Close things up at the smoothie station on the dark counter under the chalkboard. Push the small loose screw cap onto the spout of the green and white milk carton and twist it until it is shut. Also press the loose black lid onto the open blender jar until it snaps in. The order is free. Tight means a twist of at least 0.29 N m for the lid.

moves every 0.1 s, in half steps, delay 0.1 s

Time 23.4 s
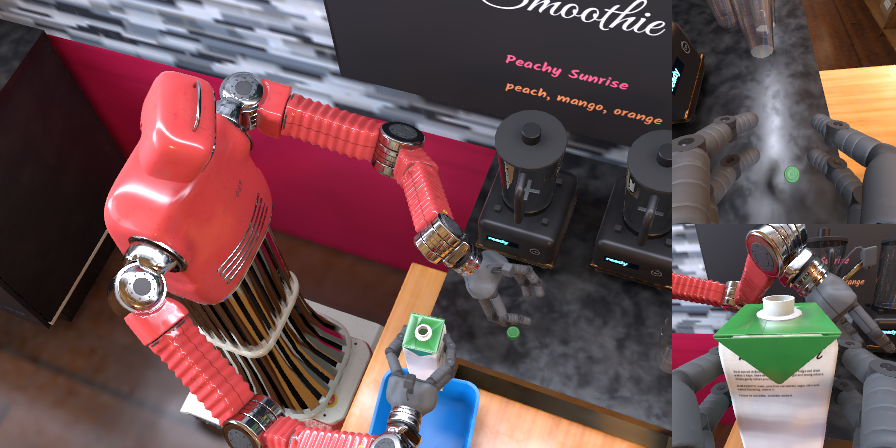C560 R483890405529510595596500471060t518460646i518536646m482536646r482460646e395915376 L530906425563571468451505413046t518531647i518469647m482470646r482531647e473893517

Ri499462487m499462487r499540488 L480564505501506516500e503512518
Ri499462487m499462487r498540488 L486538505501504510500e501510512
Ri498462487m498462487r498540487 Le502502506
Ri498462487m498462487r498540487 L496500502
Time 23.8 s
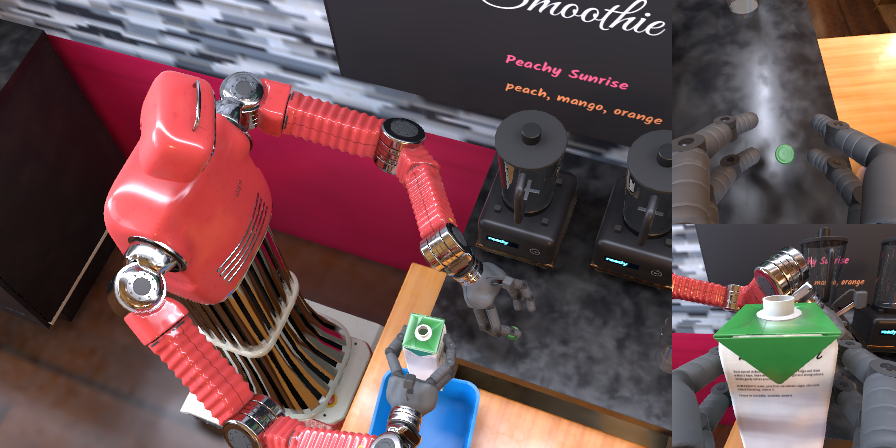C560 R483890405529510595596500471060t518460646i518536646m482536646r482460646e395915376 L527919426555576466448500415046t518531647i518469647m482470646r482531647e473896522

Ri498462487m498462487r498540488 L498494502
Ri498462487m498462487r498540488
Ri498462487m498462487r498540487
Ri498462487m498462487r498540487
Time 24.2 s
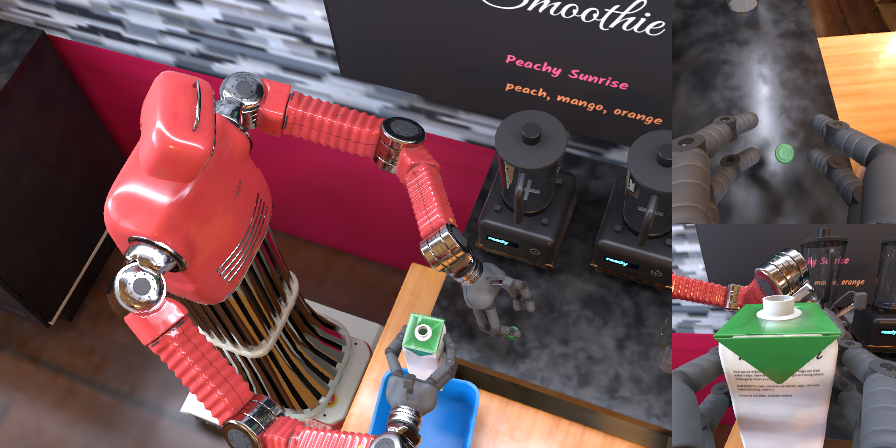C560 R483890405529510595596500471060t518460646i518536646m482536646r482460646e395915376 L527919426555576466448500415046t518531647i518469647m482470646r482531647e473896522

Ri498462487m498462487r498540488 L498504500t500497500i500503500m500502500r500497500
Ri498462487m498462487r498540488 L500526498t500495500i500506500m500504500r500495500
Ri498462487m498462487r498540487 L502544496t500495500m500504500r500495500
Ri498462487m498462487r498540487 L504548496t500499500i500503499m500502500r500498500
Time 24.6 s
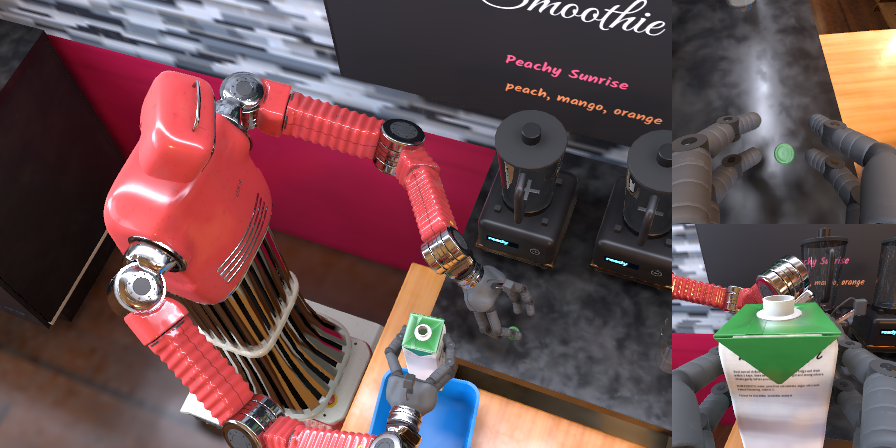C560 R483890405529510595596500471060t518460646i518536646m482536646r482460646e395915376 L527923425555577467448500415039t518528647i518473647m482472646r482528647e473897522

Ri498462487m498462487r498540487 L500540498t500492498i500512497m500512498r500488497
Ri498462487m498462487r498540488 L498528500t500499500i500501500m500501500r500499500
Ri498462487m498462487r498540488 L498520502i500498501m500499501
Ri498462487m498462487r498540487 Lm500496501
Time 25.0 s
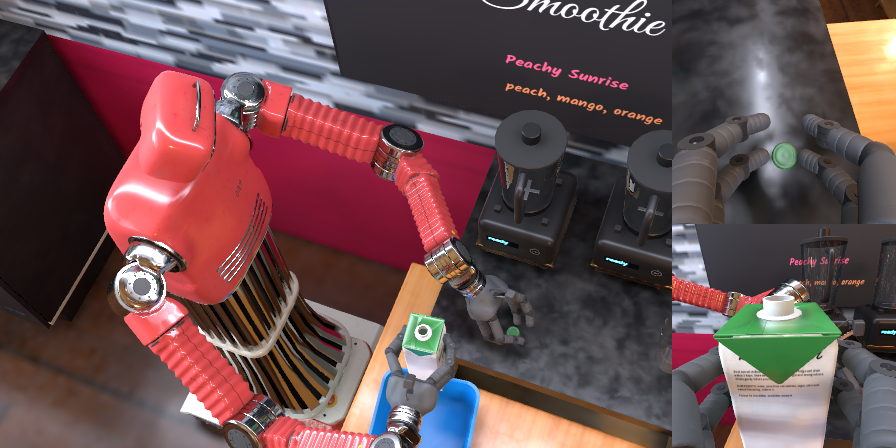C560 R483890405529510595596500471060t518460646i518536646m482536646r482460646e395915376 L528931425555577467448500415029t518523646i518479646m482478646r482522646e471902522

Ri498462487m498462487r498540487
Ri498462487m498462487r498540487
Ri498462487m498462487r498540488
Ri498462487m498462487r498540488 Lt500498500i500503500m500502501r500499501
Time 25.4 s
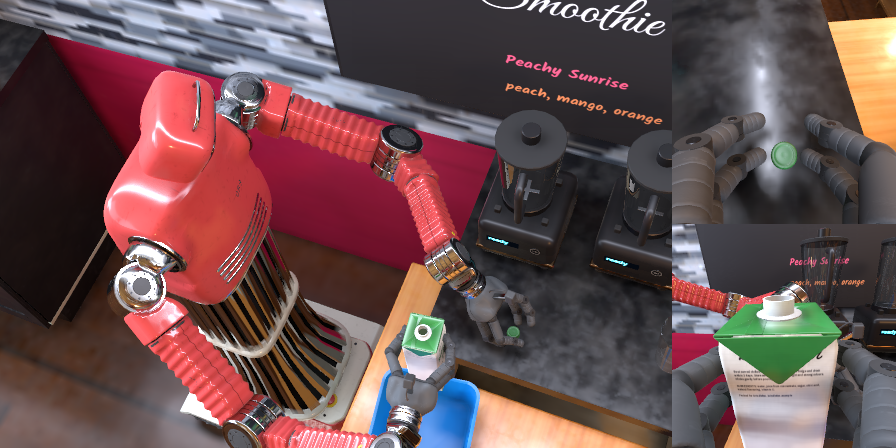C560 R483890405529510595596500471060t518460646i518536646m482536646r482460646e395915376 L528932425555576466447500415034t518525646i518475647m482476646r482524646e471902522

Ri498462487m498462487r498540487 Lt500495500i500505500m500504501r500496501
Ri498462487m498462487r498540487 Li500505500
Ri498462487m498462487r498540487 Lt500495500i500504500m500505500r500495500
Ri498462487m498462487r498540487 Lt500496499i500507498m500508498r500492498
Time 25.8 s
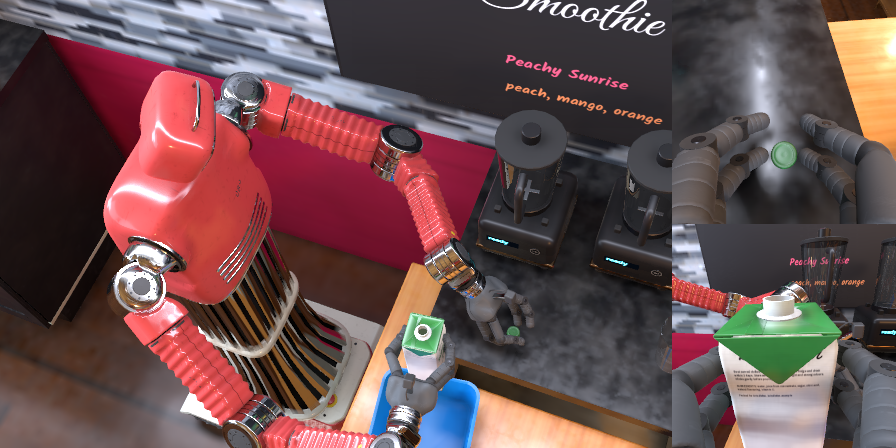C560 R483890405529510595596500471060t518460646i518536646m482536646r482460646e395915376 L528932425555576466447500415025t518520646i518480647m482478647r482521647e471902522

Ri498462487m498462487r498540487 Lt500489496i500517493m500518493r500482493
Ri498462487m498462487r498540487 L496496504t500486494i500522490m500524490r500476490
Ri498462487m498462487r498540487 L489484507t500491496i500513494m500520492r500481492
Ri498462487m498462487r498540487 L479478518t500508504i500487506m500501501r500499501
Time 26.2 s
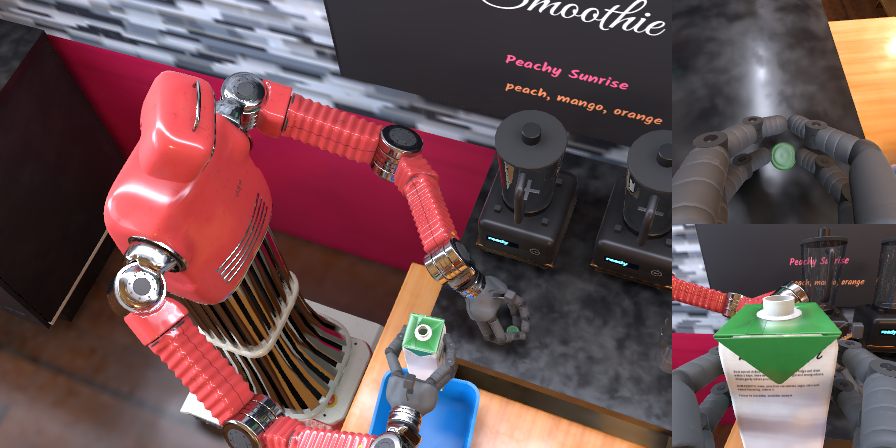C560 R483890405529510595596500471060t518460646i518536646m482536646r482460646e395915376 L528932425555577467448500415000t518509642i518497640m482481646r482518646e471902522

Ri498462487m498462487r498540488 L463482533e509504539
Ri498462487m498462487r498540488 L453492545m500502500e508510553
Ri498462487m498462487r498540487 L446496550
Ri498462487m498462487r498540487 L453500543500500502500t500501500m500504499r500497499
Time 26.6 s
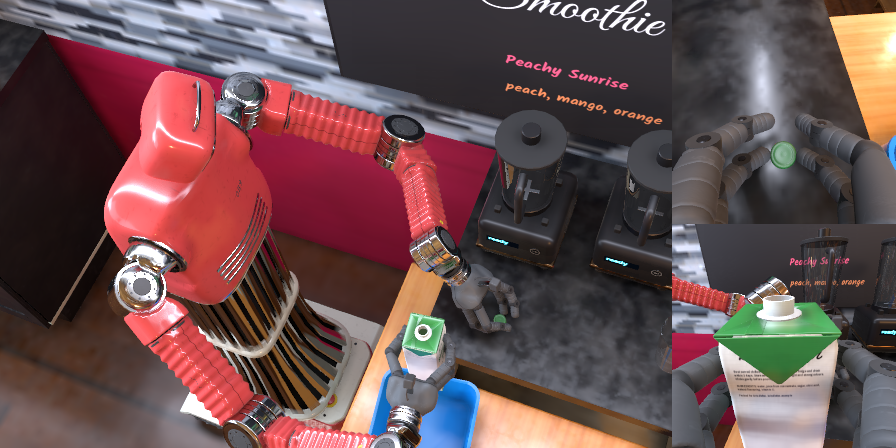C560 R483890405529510595596500471060t518460646i518536646m482536646r482460646e395915376 L520930432555576466447500415018t518517647i518483647m482480647r482520648e473904529

Ri498462487m498462487r498540487 L472508526
Ri498462487m498462487r498540487 L487514509m500504499r500496499
Ri498462487m498462487r498540487 Lm500505499
Ri498462487m498462487r498540487 Lm500505498r500496498
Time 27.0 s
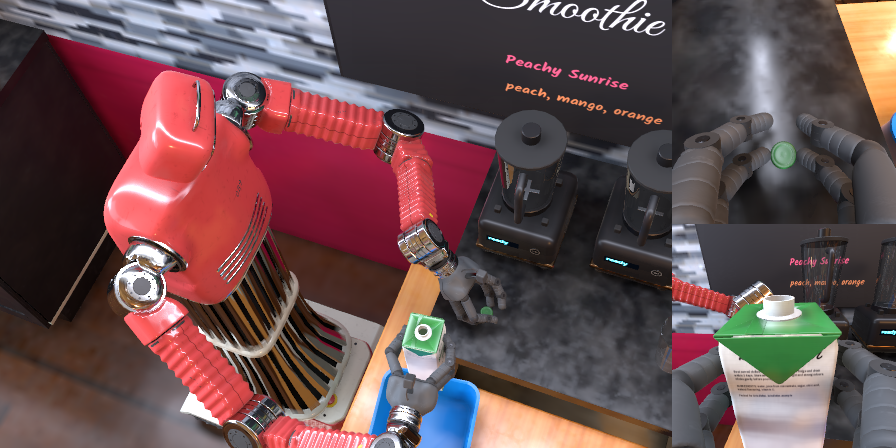C560 R483890405529510595596500471060t518460646i518536646m482536646r482460646e395915376 L515932437555577466447500415020t518518646i518482647m482480647r482520647e472907536

Ri498462487m498462487r498540487 Lr500495498
Ri498462487m498462487r498540487 Lm500506498
Ri498462487m498462487r498540487
Ri498462487m498462487r498540487 Lt500501500i500498500m500505498r500496498
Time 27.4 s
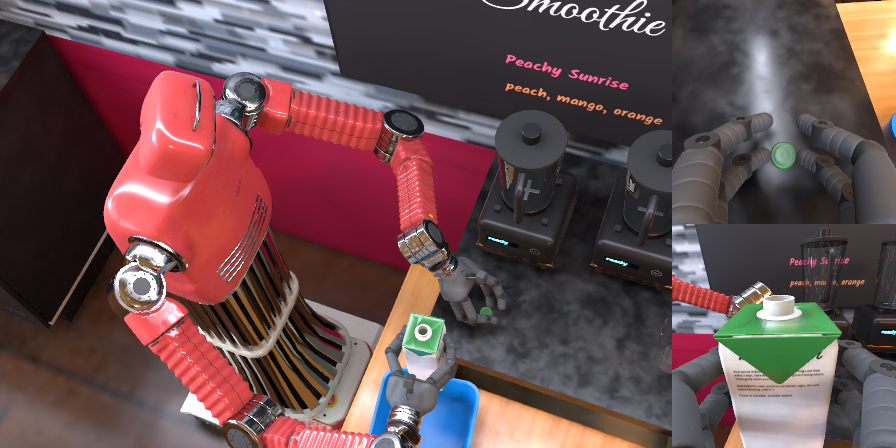C560 R483890405529510595596500471060t518460646i518536646m482536646r482460646e395915376 L515932437554577466447500415020t518518646i518482647m482480647r482520647e472907535

Ri498462487m498462487r498540487 Lt500505500i500495500m500501499r500500499
Ri498462487m498462487r498540487 Lt500508500i500492500m500496499r500504499
Ri498462487m498462487r498540487 Lt500507500i500493500m500494499r500506499
Ri498462487m498462487r498540487 Li500495500m500494499r500506499
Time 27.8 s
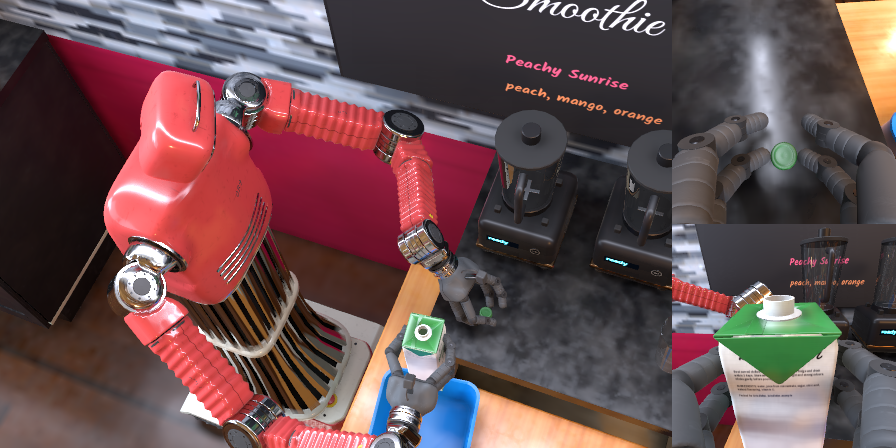C560 R483890405529510595596500471060t518460646i518536646m482536646r482460646e395915376 L515932437554577466447500415032t518524647i518477647m482479646r482522646e472907535

Ri498462487m498462487r498540487 Lt500502500m500495501r500504501
Ri498462487m498462487r498540487
Ri498462487m498462487r498540487 L498494502503494508500m500499501
Ri498462487m498462487r498540487 L498494504509488521500
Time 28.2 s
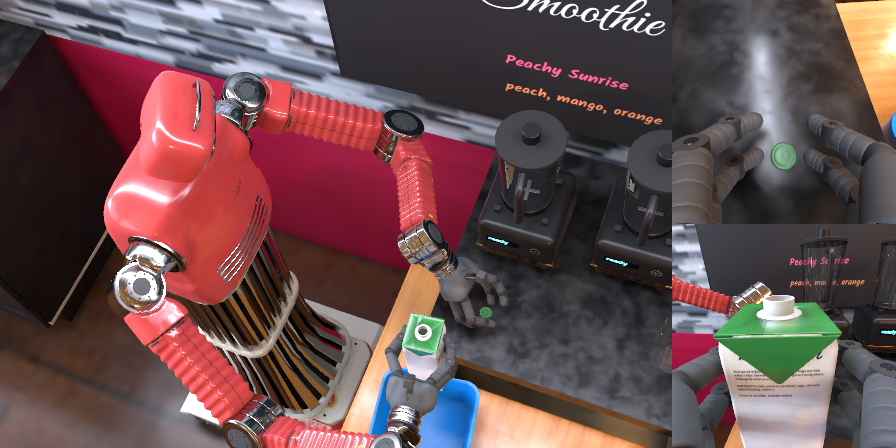C560 R483890405529510595596500471060t518460646i518536646m482536646r482460646e395915376 L515932437554577467448500415038t518527647i518473647m482473646r482527647e472907535

Ri498462487m498462487r498540487 L496496502510484529500
Ri498462487m498462487r498540487 L496496500510484529500
Ri498462487m498462487r498540487 L496496502512484529500
Ri498462487m498462487r498540487 L496496504512484529500e499470456
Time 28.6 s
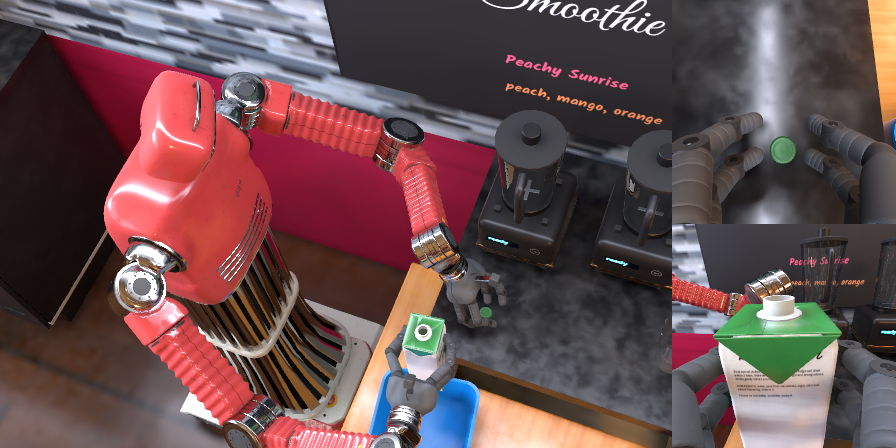C560 R483890405529510595596500471060t518460646i518536646m482536646r482460646e395915376 L514932437540589478458497409038t518527647i518473647m482473647r482527647e472904528

Ri498462487m498462487r498540487 L496496502512482529500
Ri498462487m498462487r498540487 L496496502510482529500
Ri498462487m498462487r498540487 L496498502510484529500
Ri498462487m498462487r498540487 L498498502512484529500
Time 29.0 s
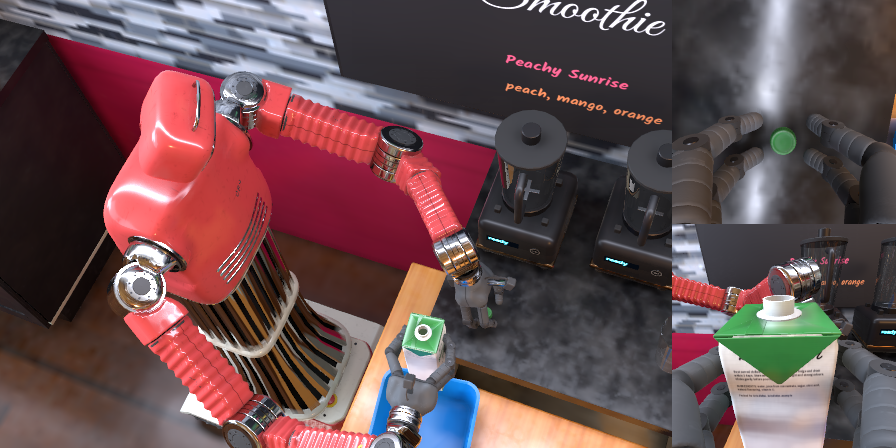C560 R483890405529510595596500471060t518460646i518536646m482536646r482460646e395915376 L513933438521597490471497404038t518527647i518473647m482473647r482527647e471898518

Ri498462487m498462487r498540487 L498498502512484527500
Ri498462487m498462487r498540487 L496496502510484527500
Ri498462487m498462487r498540487 L496496502507490519500
Ri498462487m498462487r498540487
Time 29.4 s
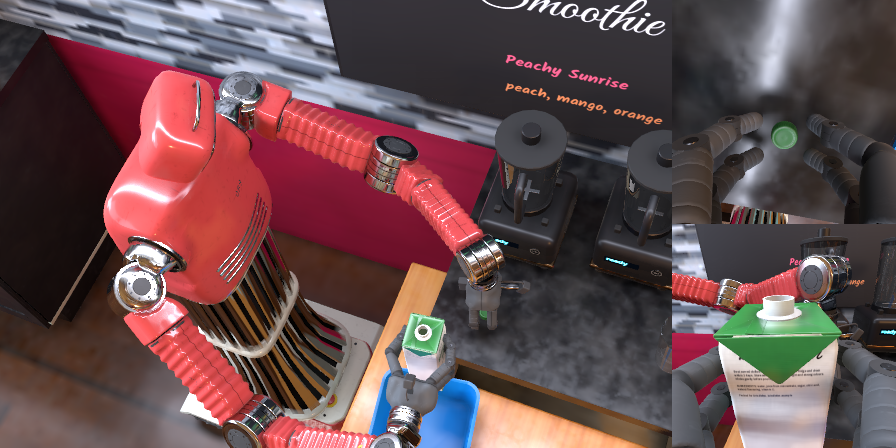C560 R483890405529510595596500471060t518460646i518536646m482536646r482460646e395915376 L513933438501600499483500402038t518527647i518473647m482473647r482527647e469891507

Ri498462487m498462487r498540487
Ri498462487m498462487r498540487
Ri498462487m498462487r498540487
Ri498462487m498462487r498540487
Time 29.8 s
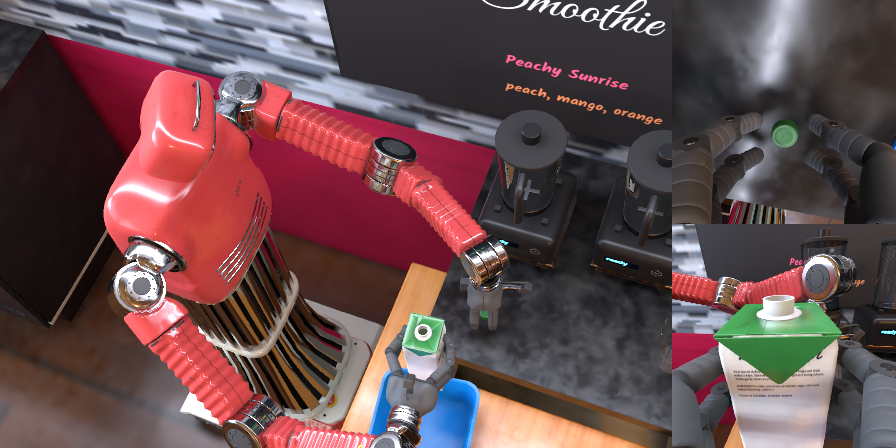C560 R483890405529510595596500471060t518460646i518536646m482536646r482460646e395915376 L513933438500600500483500401038t518527647i518473647m482473647r482527647e468889505

Ri498462487m498462487r498540487
Ri498462487m498462487r498540487
Ri498462487m498462487r498540487
Ri498462487m498462487r498540487 L498496500
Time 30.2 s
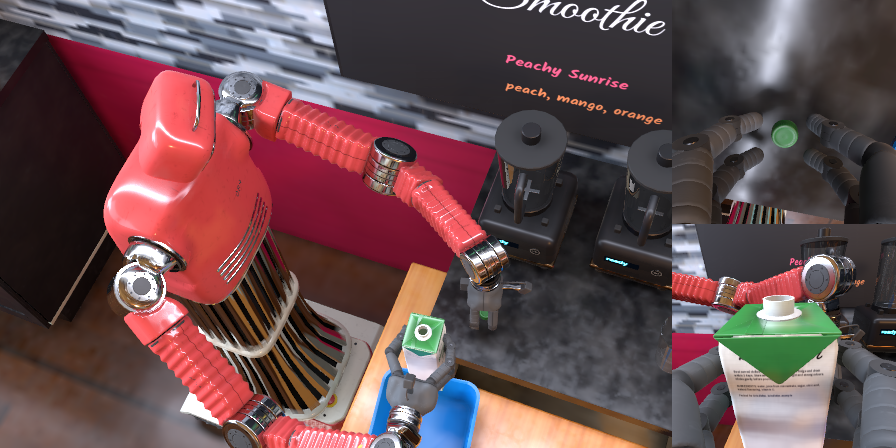C560 R483890405529510595596500471060t518460646i518536646m482536646r482460646e395915376 L513933438500600500483500401038t518527647i518473647m482473647r482527647e468890505

Ri498462487m498462487r498540487
Ri498462487m498462487r498540487 L498496502
Ri498462487m498462487r498540487 L498498502t500497500i500503500m500503500r500497500
Ri498462487m498462487r498540487 L498506502t500495500i500506500m500505500r500495500
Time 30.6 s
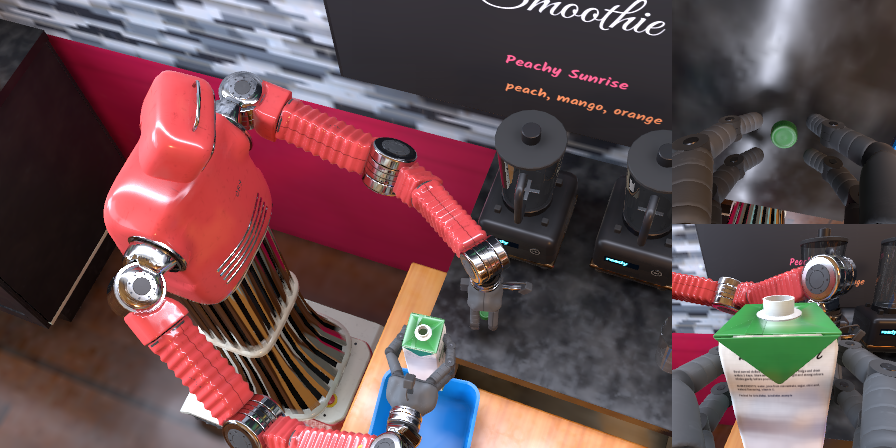C560 R483890405529510595596500471060t518460646i518536646m482536646r482460646e395915376 L513933438500600500483500401038t518527647i518473647m482473647r482527647e468889505

Ri498462487m498462487r498540487 L496508502t500495500m500505500r500495500
Ri498462487m498462487r498540487 L496504502t500495500i500506500m500505500r500495500
Ri498462487m498462487r498540487 Lt500495500i500506500m500505500r500495500
Ri498462487m498462487r498540487 Lt500495500m500505500r500495500
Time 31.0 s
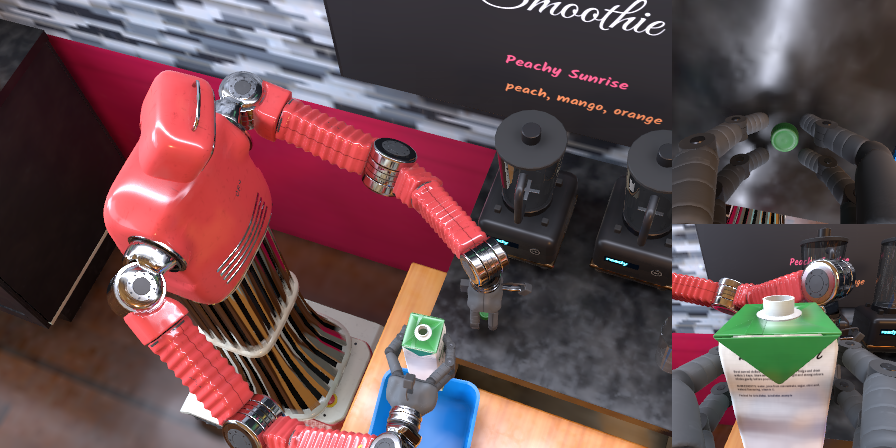C560 R483890405529510595596500471060t518460646i518536646m482536646r482460646e395915376 L513935438500600500483500401025t518520647i518479647m482479647r482521647e468890505

Ri498462487m498462487r498540487 Lt500495500i500506500m500505500r500495500
Ri498462487m498462487r498540487 Lt500495500i500506500m500505500r500495500
Ri498462487m498462487r498540487 L498498502t500495500i500506500m500505500r500495500
Ri498462487m498462487r498540487 Lt500495500i500506500m500505500r500495500
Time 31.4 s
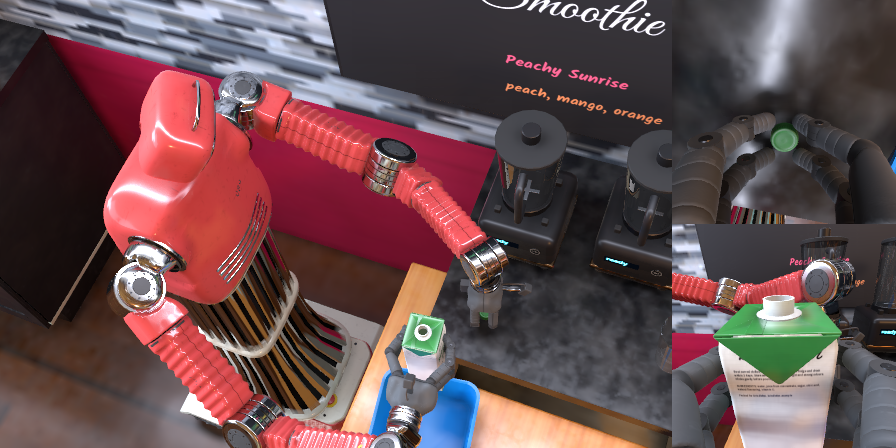C560 R483890405529510595596500471060t518460646i518536646m482536646r482460646e395915376 L513935438500600500483500401013t518514647i518485647m482485647r482516647e468890505

Ri498462487m498462487r498540487 Lt500495500i500506500m500505500r500495500
Ri498462487m498462487r498540487 Lt500495500i500506500m500505500r500495500
Ri498462487m498462487r498540487 Lt500495500i500506500m500505500r500495500
Ri498462487m498462487r498540487 Lt500495500i500505500m500501500r500494500
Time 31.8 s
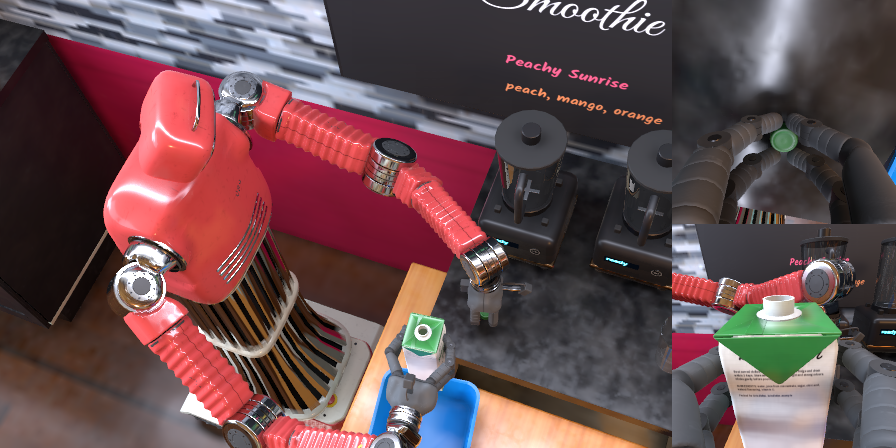C560 R483890405529510595596500471060t518460646i518536646m482536646r482460646e395915376 L513935438500600500483500401001t518508647i518491647m482490647r482511647e468890505

Ri498462487m498462487r498540487 Lt500497498i500506497m500506497r500494497
Ri498462487m498462487r498540487 Lt500488493i500519489m500519490r500481490
Ri498462487m498462487r498540487 Lt500477487i500533479m500533480r500468480
Ri498462487m498462487r498540487 L496490502t500475485i500536476m500535478r500466478
